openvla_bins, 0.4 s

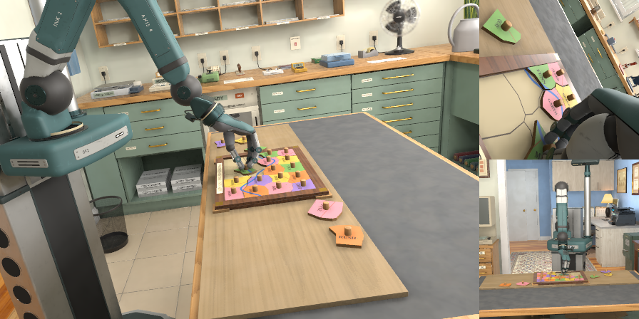R 15 10 964, 19 98 10, 95 -21 24, 5, tips 15 36 125, 24 56 125, 6 55 126. Camera 377, -12 -93 -34

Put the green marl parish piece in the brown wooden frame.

127 111 120 132 132 130 0 128 128 128 128 128 128 128 127 128
